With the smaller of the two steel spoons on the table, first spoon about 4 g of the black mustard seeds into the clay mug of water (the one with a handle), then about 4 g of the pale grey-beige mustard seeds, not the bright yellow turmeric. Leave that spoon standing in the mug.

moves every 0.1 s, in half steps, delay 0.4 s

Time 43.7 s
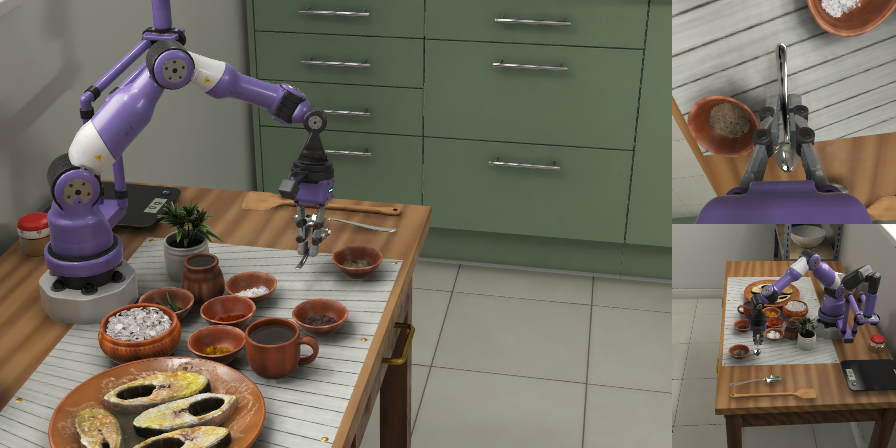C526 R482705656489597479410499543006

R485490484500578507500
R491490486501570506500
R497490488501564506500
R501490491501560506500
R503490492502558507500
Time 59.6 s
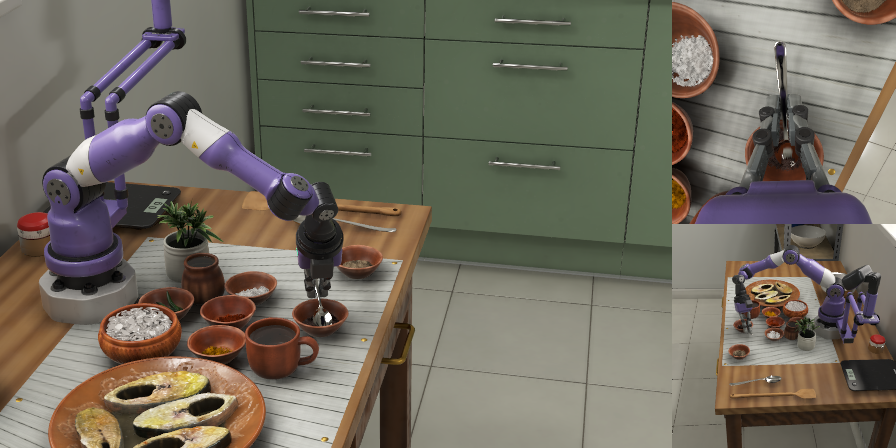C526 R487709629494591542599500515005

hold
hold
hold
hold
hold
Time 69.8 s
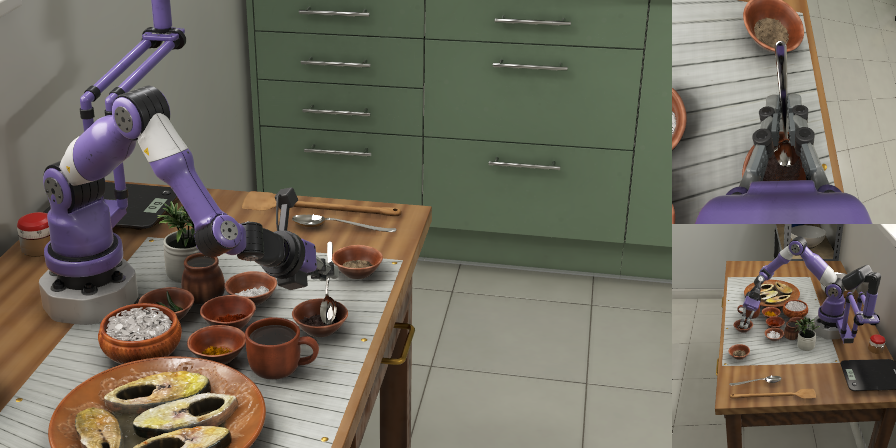C526 R491703630550559563586461469006

R474510501480500500500
R473506500488496506500
R478504499489494512500
R488506499484490518500
R496508502478490523500
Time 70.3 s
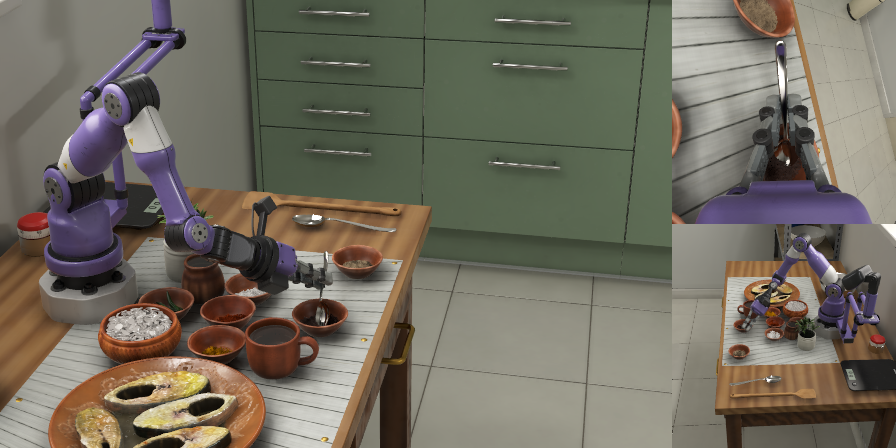C526 R487706629569557544572439467006

R499506502478492523500
R498508503472490532500
R498510503465488544500
R504506501467490555500
R513498499474490566500
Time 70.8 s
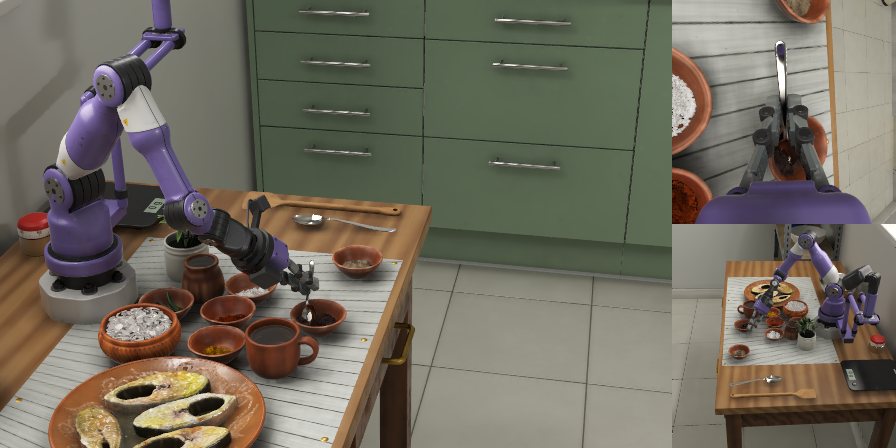C526 R483708629555574538583447482006

R519496501476494557500
R521494505472498532500
R520476507479500512500
R512450504
R506452499
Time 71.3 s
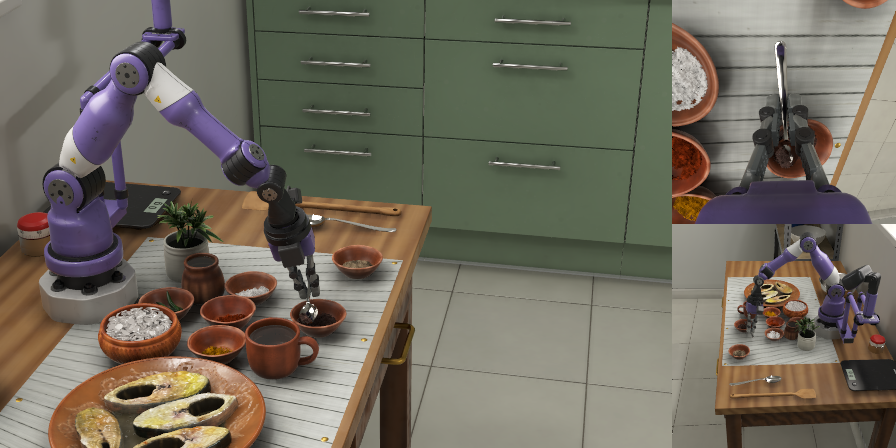C526 R485709630509598518600491500006

R501478498
hold
hold
hold
R500500497
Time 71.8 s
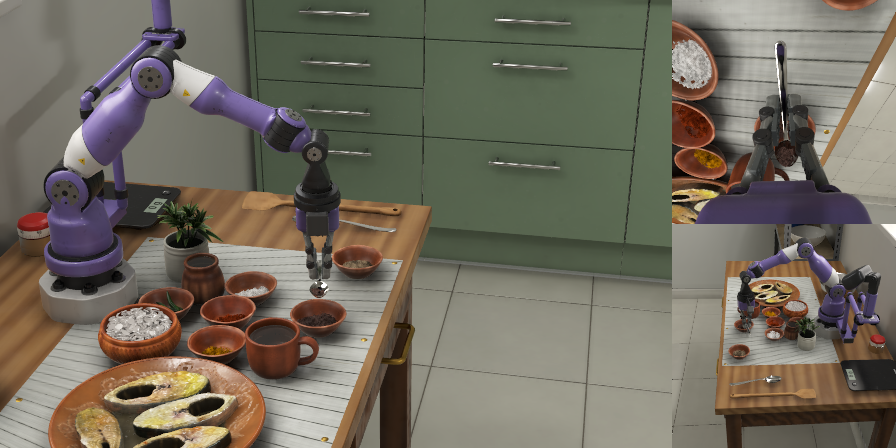C526 R488700631500600506600500501006

R493498485
R485498469501502498500
R473496446501504498500
R463494428500506500500
R459496420499506502500
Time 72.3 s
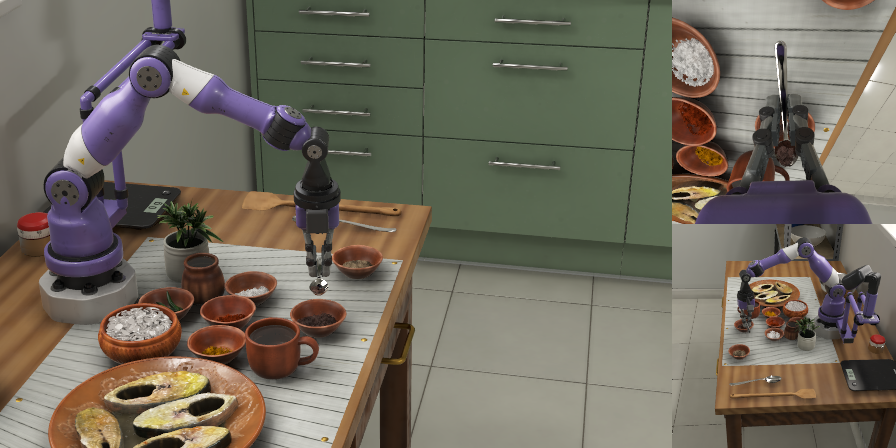C526 R488700630500600506600500501006

R461496422499506502500
R470496439499504502500
R481496459502502497500
R491486476522504474500
R494474488542506449500
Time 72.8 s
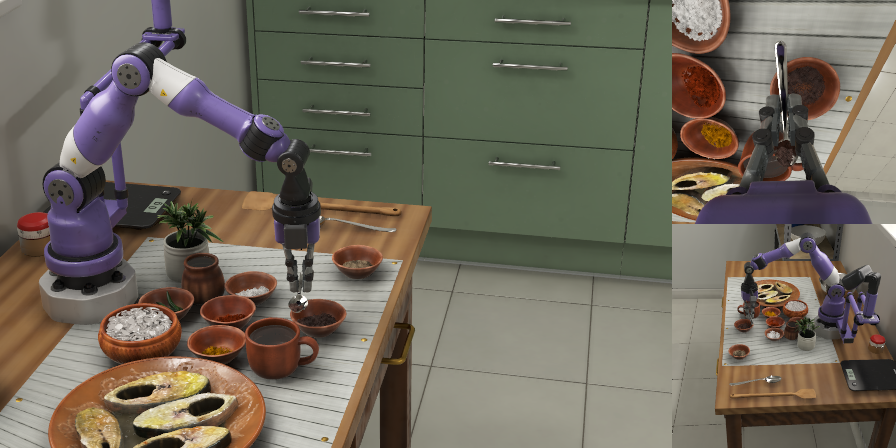C526 R479699613501600508600499496006

R495468494554512433500
R497466490560522425500
R495466486561530423500
R495470484556538430500
R497478483545534449500
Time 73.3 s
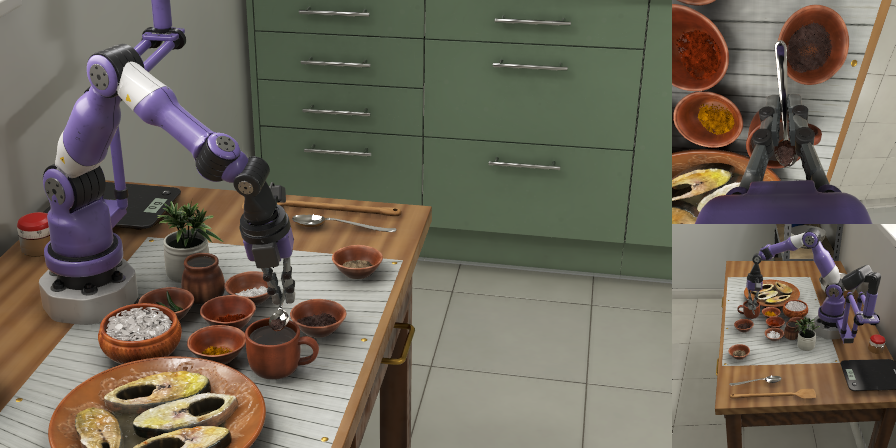C526 R475695604527592528596475489006

R498488489527520470500
R501494496512510487500
R500496500505504496500
R506492509503500502500
R515490523504496508500
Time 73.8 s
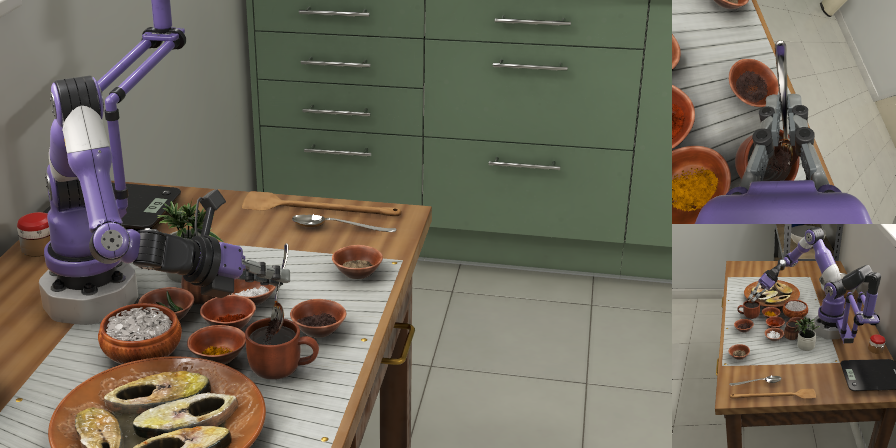C526 R474687600580539545559442444006

R532494548507492515500
R547500571512488521500
R554512582515486523500
R554528582515484523500
R544534569511488518500
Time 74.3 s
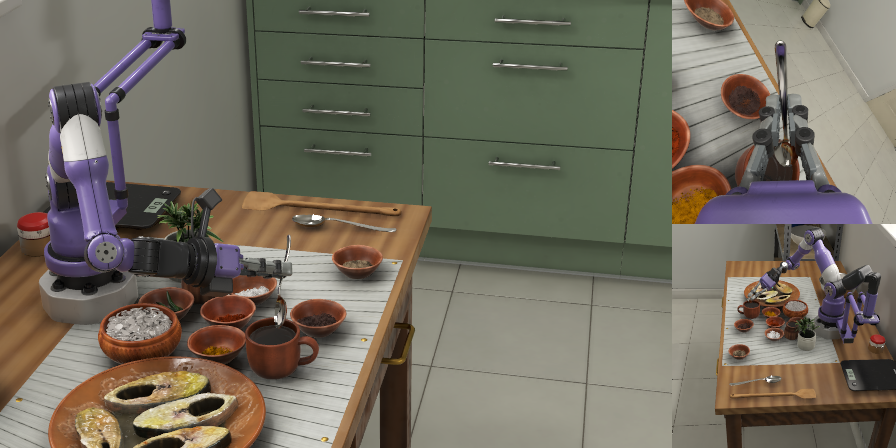C526 R476685604581537546559446440006

R527530544509492511500
R517530525505496506500
R512538514
R509538509
R505530506
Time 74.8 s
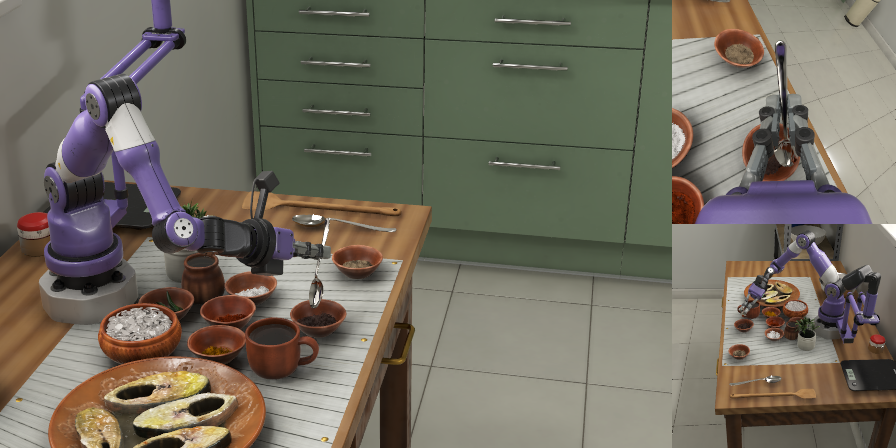C526 R490691624566545560575466443006

R502520507495506496500
R497512508491512491500
R492506507489516487500
R491504506488518486500
R490506507483516490500
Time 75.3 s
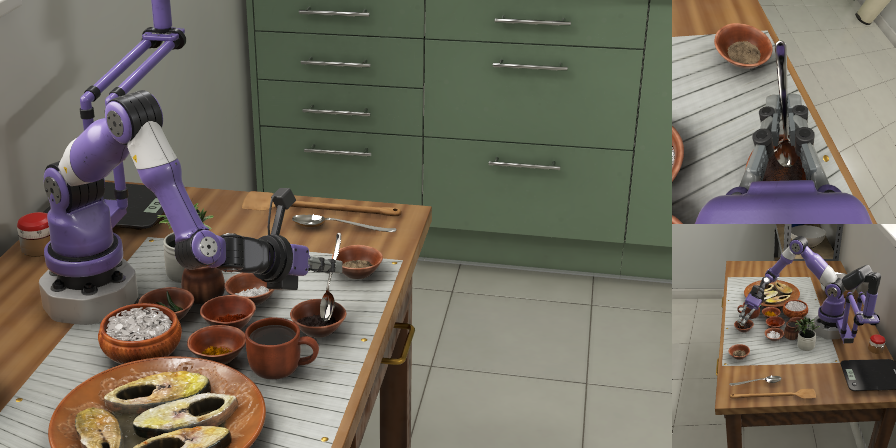C526 R492700627565545561576467443006

R489512509474510496500
R487516508468504499500
R489516505468502504500
R489516502471500509500
R484516495473496513500
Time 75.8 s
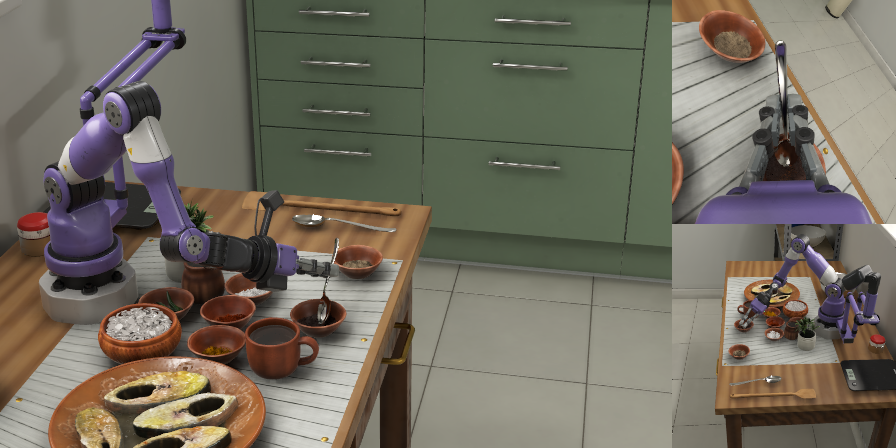C526 R490702629578545544563452439006

R485512497477494518500
R492508501481490523500
R496508502481490526500
R499508502483492527500
R499508502480490537500
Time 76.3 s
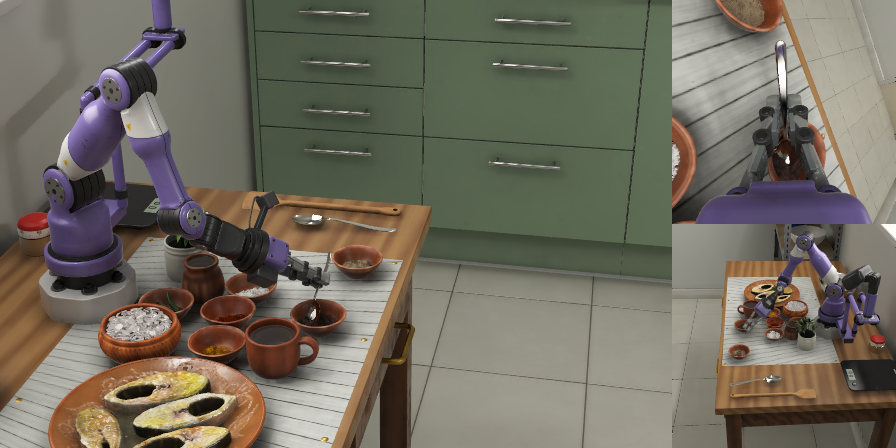C526 R487706630575559531565441453006

R498510503475488551500
R504506501478490561500
R512500497489492566500
R517496497489494559500
R522494501480498537500
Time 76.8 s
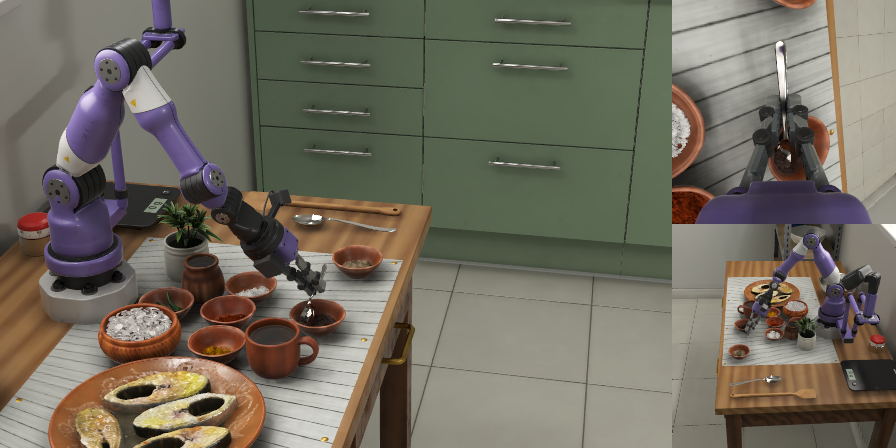C526 R486709630548585522586458472006

R519478504481500516500
R512450501494500505500
R507450498
R502476497
R501496498
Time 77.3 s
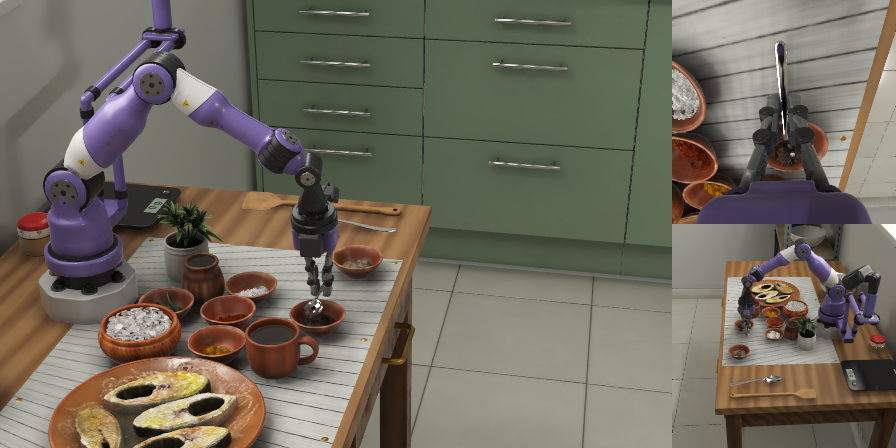C526 R490708630502600508598499480006

R500500500
hold
hold
R491500486500496500500
R481498469500494500500
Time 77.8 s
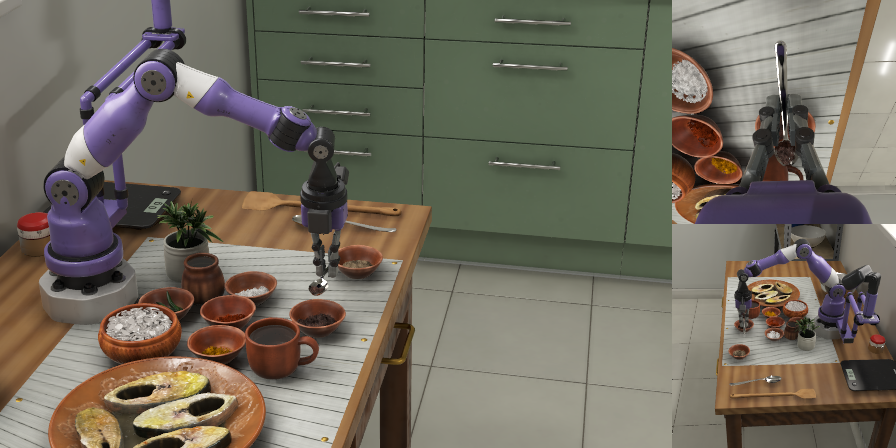C526 R491700630501600507598500480006

R467496446500492500500
R455494430500488500500
R451494422500486500500
R452496423499488502500
R462498440499490502500
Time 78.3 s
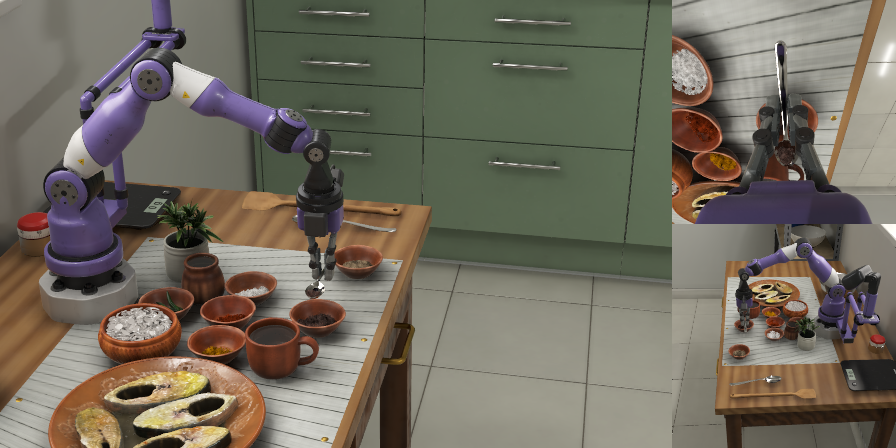C526 R488700625501600507599500483006

R475496459502494497500
R488486476522500474500
R494474488542504449500
R496468492554512433500
R496466492558522424500
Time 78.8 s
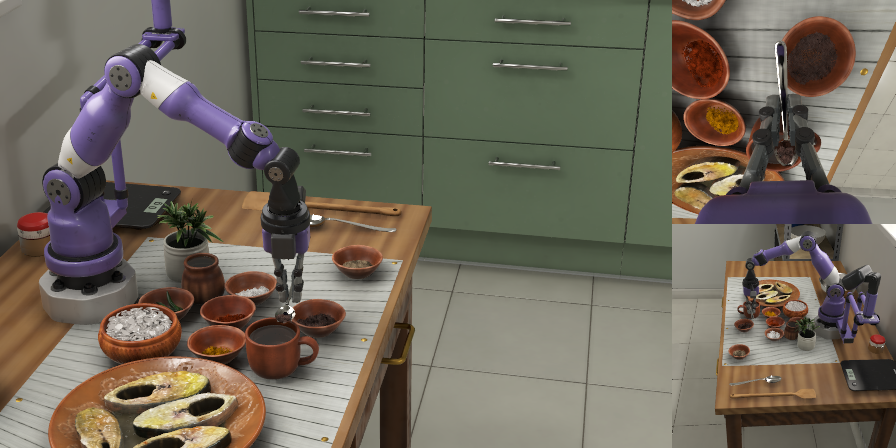C526 R476699607501600508600499494006

R495466486561530423500
R496468482558538431500
R497478483545534449500
R498488489527522470500
R501494496512510487500
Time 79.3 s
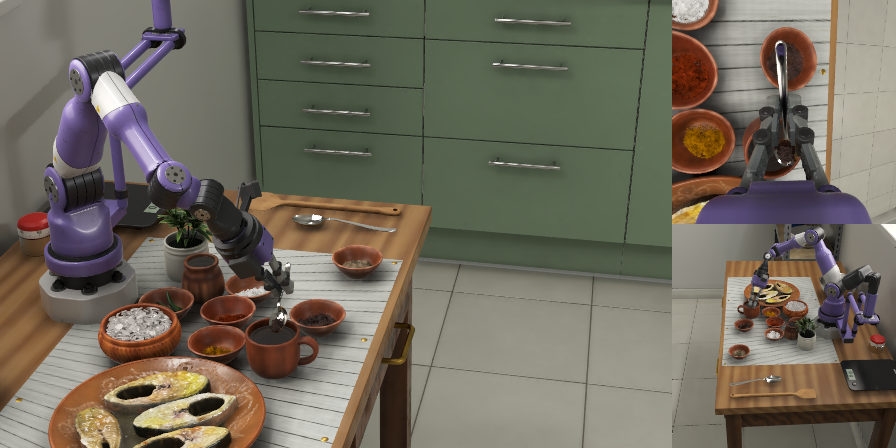C526 R475691603555572543584453472006

R500496500
R505494511500496503500
R514492525500490510500
R531498550499480522500
R543506576499468532500
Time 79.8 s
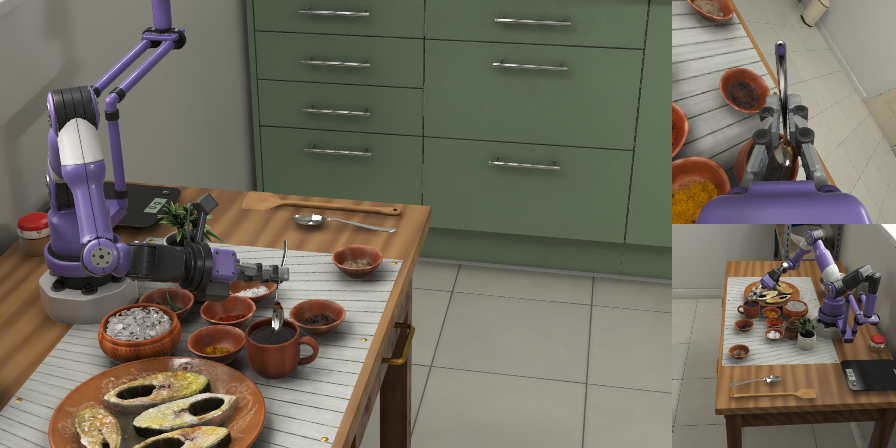C526 R474687600583535544556442441006

R548520587498464536500
R549536585498466536500
R540538571499472529500
R525532548499482519500
R516534526500492510500
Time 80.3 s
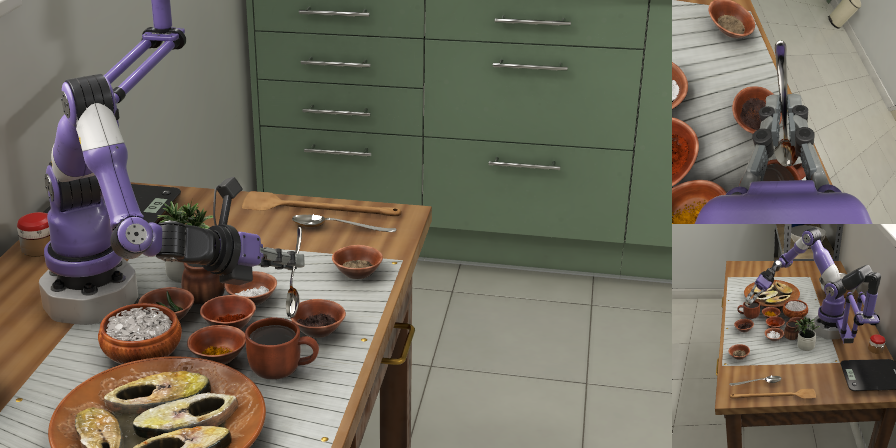C526 R482687613565549558576454453006

R511538513
R508536506
R508532506499500502500
R505522504496504495500
R500512500490514483500
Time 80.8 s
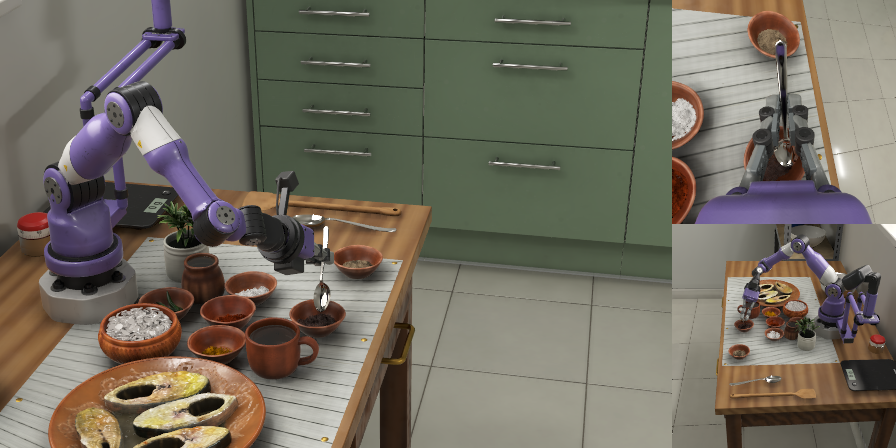C526 R490697627543560567590470469006

R497506498487520478500
R498506496487520478500
R498506496488518476500
R498508496486518475500
R495508496485516479500
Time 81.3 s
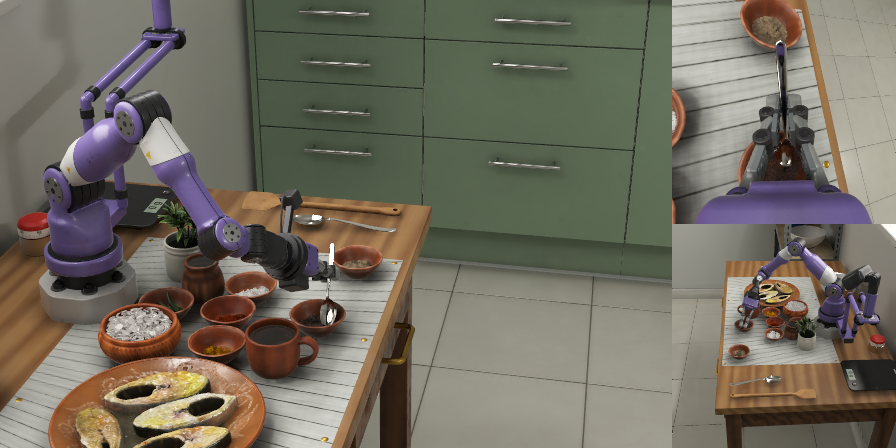C526 R491703628552560561585462465006

R491506499486512485500
R488506499486510485500
R488508499486508485500
R486508502485506489500
R482508504485502497500
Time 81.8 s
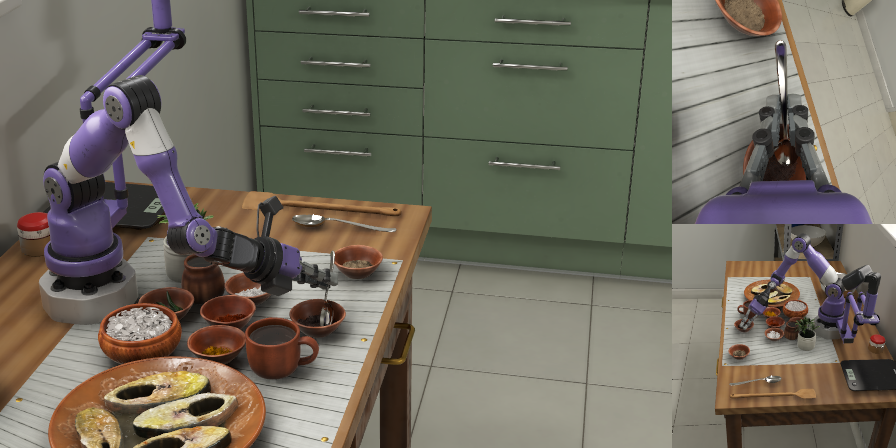C526 R490705627573553543568440458006

R480506507490498503500
R479502512499496509500
R482502511495492516500
R491504506488490523500
R498506503483490527500
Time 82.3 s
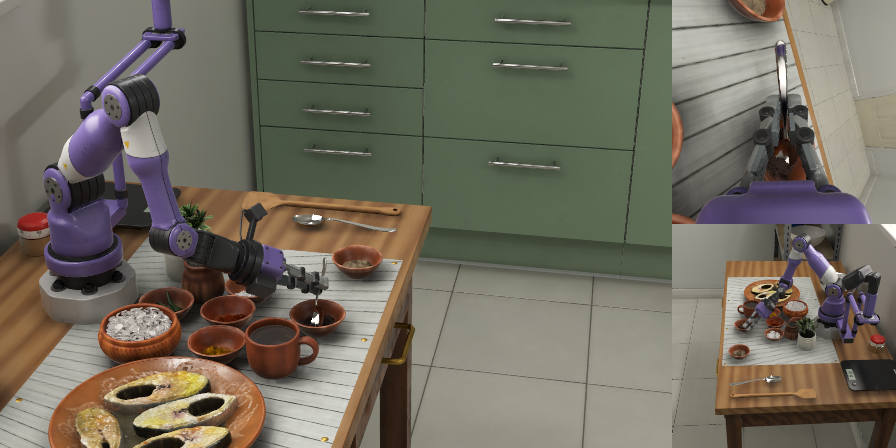C526 R486707628580551532560429464006

R499506502480490530500
R497506500476488539500
R497510500468488554500
R503506500471488563500
R514498498481490570500
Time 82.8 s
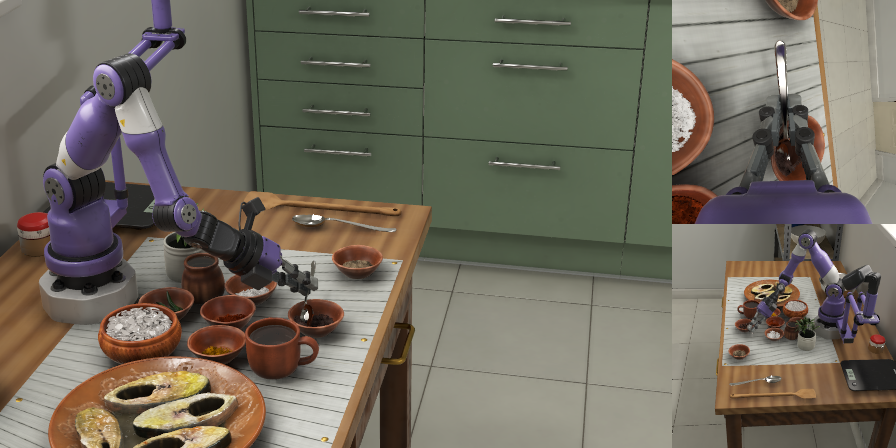C526 R483708630565569532576439476006

R518494499486494564500
R520492503479498542500
R520482507477500521500
R514458505
R507448500500500500500
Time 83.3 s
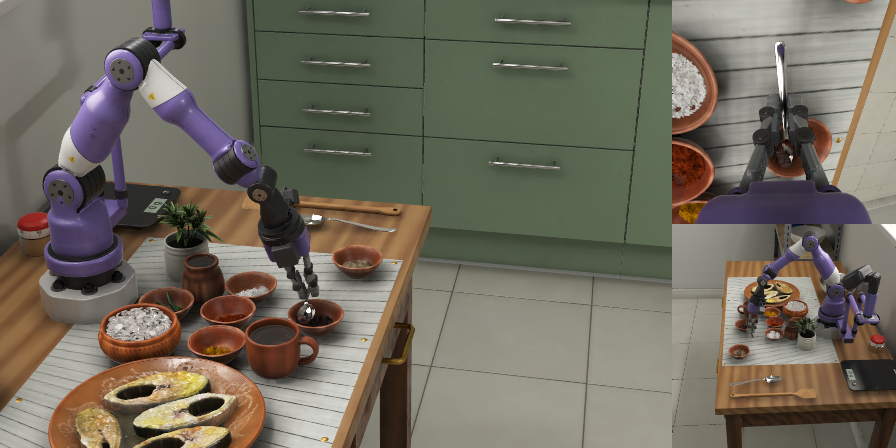C526 R484709630514597518599487495006

R502468497
hold
hold
hold
hold
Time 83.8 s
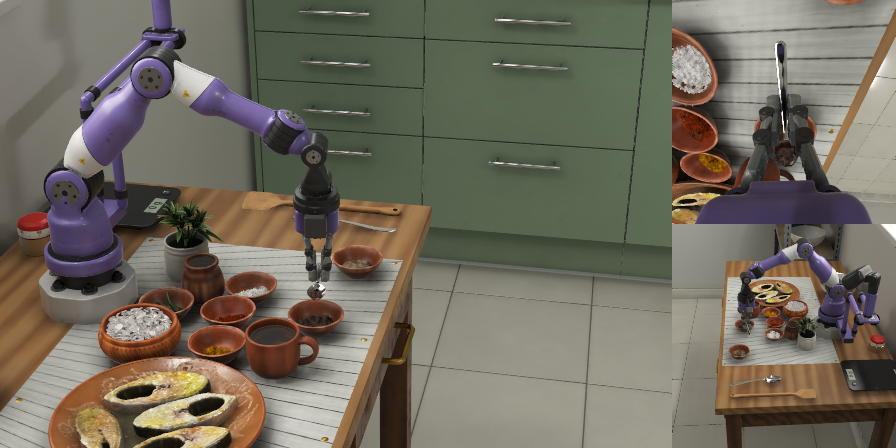C526 R488700630500600507600500495006

hold
R495500486
R485498469
R472496447
R463496428
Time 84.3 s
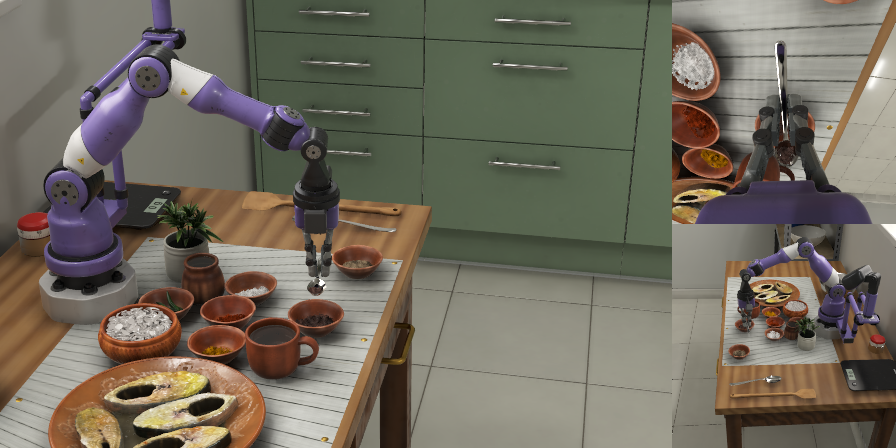C526 R488700630500600507600500496006

R462496420499502502500
R462496423
R468496439
R478496459502500497500
R489486477522502474500
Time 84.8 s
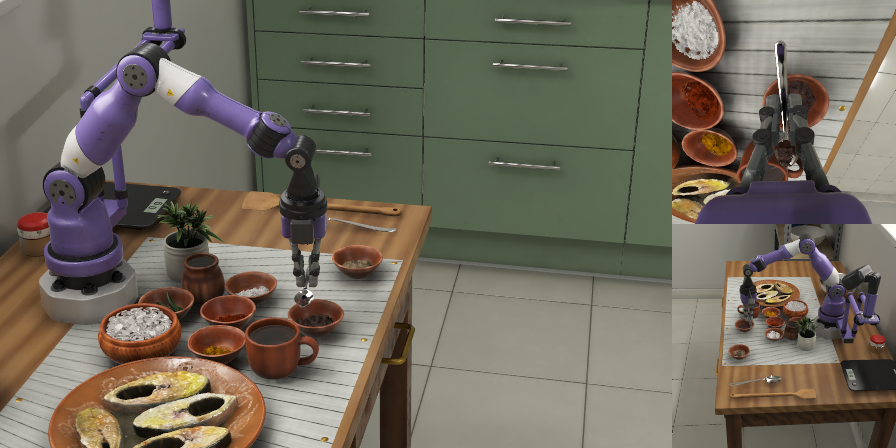C526 R481699617501600508600500495006

R495474489542506449500
R496468492554512433500
R495466489561522423500
R497466488561532423500
R496470485556538430500
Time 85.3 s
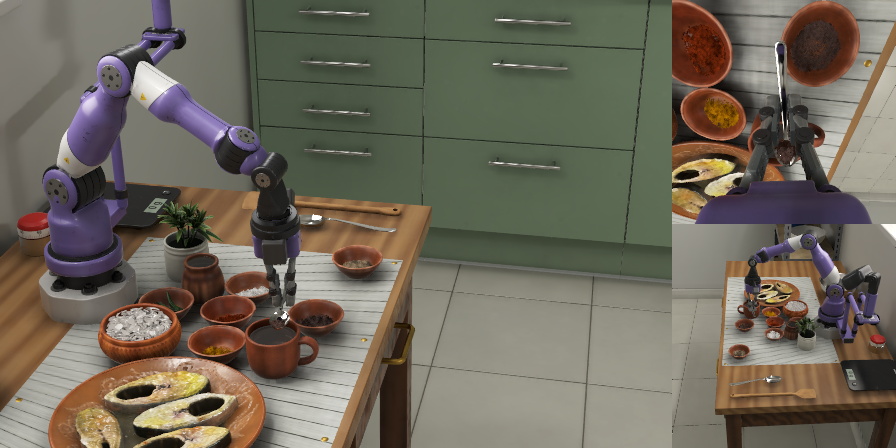C526 R475697605514597519599487493006

R497478483545534449500
R498488489527522470500
R499494494512510487500
R500496500
R507494510503500502500
